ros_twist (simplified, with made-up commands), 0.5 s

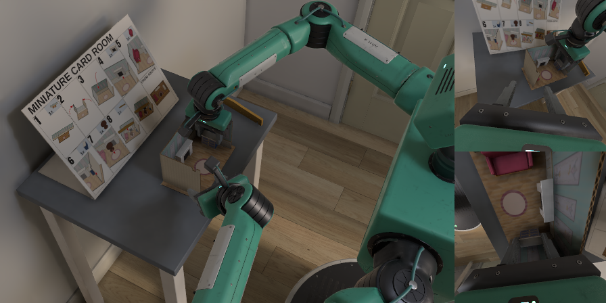R 611 -83 54, 6 -17 -98, 100 0 6, 46. L 507 136 158, 67 -40 -62, -50 -86 2, 60. Base. Camera 184 718 1103, 27 -57 -78, -90 -44 2

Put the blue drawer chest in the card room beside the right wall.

right_twist: {linear: {x: 0.002, y: -0.002, z: -0.017}, angular: {x: 0.00, y: 0.00, z: 0.00}}
right_gripper: {position: 0.056}
left_twist: {linear: {x: 0.000, y: 0.001, z: 0.000}, angular: {x: 0.00, y: 0.00, z: 0.00}}
left_gripper: {position: 0.060}
cmd_vel: {linear: {x: 0.000, y: 0.000}, angular: {z: 0.000}}
